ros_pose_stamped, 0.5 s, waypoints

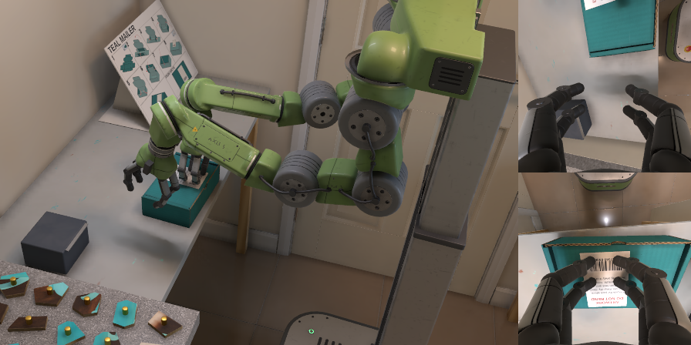R 528 -18 78, 4 0 -100, 0 100 0, 24, tips 18 -20 147, 18 20 147, -18 21 147, -18 -21 147. L 567 178 152, 27 -7 -96, -95 15 -28, 59, tips 18 37 146, 18 -38 146, -18 -38 147, -18 38 146. Base. Camera 17 1251 1135, 20 -77 -61, -95 -30 7
right_pose: {position: {x: 0.5277, y: -0.0177, z: 0.0784}, orientation: {x: -0.002, y: 1.000, z: -0.001, w: 0.021}}
right_gripper: {position: 0.0243}
right_thumb: {thumb_x: 0.0182, thumb_y: -0.0204, thumb_z: 0.1472}
right_index: {index_x: 0.0184, index_y: 0.0199, index_z: 0.1469}
right_middle: {middle_x: -0.0184, middle_y: 0.0212, middle_z: 0.1471}
right_ring: {ring_x: -0.0184, ring_y: -0.0212, ring_z: 0.1471}
left_pose: {position: {x: 0.5674, y: 0.1785, z: 0.1520}, orientation: {x: -0.643, y: 0.753, z: -0.116, w: 0.083}}
left_gripper: {position: 0.0591}
left_thumb: {thumb_x: 0.0181, thumb_y: 0.0375, thumb_z: 0.1463}
left_index: {index_x: 0.0184, index_y: -0.0376, index_z: 0.1463}
left_middle: {middle_x: -0.0184, middle_y: -0.0376, middle_z: 0.1467}
left_ring: {ring_x: -0.0184, ring_y: 0.0376, ring_z: 0.1464}
base: {forward: 0.0000, left: 0.0000, turn_left: 0.000}

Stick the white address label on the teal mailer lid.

right_pose: {position: {x: 0.5297, y: -0.0479, z: 0.1225}, orientation: {x: -0.002, y: 0.999, z: 0.015, w: 0.044}}
right_gripper: {position: 0.0338}
right_thumb: {thumb_x: 0.0180, thumb_y: -0.0253, thumb_z: 0.1469}
right_index: {index_x: 0.0184, index_y: 0.0257, index_z: 0.1464}
right_middle: {middle_x: -0.0184, middle_y: 0.0261, middle_z: 0.1468}
right_ring: {ring_x: -0.0184, ring_y: -0.0261, ring_z: 0.1465}
left_pose: {position: {x: 0.5679, y: 0.1789, z: 0.1519}, orientation: {x: -0.643, y: 0.753, z: -0.116, w: 0.083}}
left_gripper: {position: 0.0597}
left_thumb: {thumb_x: 0.0181, thumb_y: 0.0370, thumb_z: 0.1464}
left_index: {index_x: 0.0184, index_y: -0.0378, index_z: 0.1464}
left_middle: {middle_x: -0.0184, middle_y: -0.0378, middle_z: 0.1467}
left_ring: {ring_x: -0.0184, ring_y: 0.0377, ring_z: 0.1465}
base: {forward: 0.0002, left: 0.0000, turn_left: 0.000}
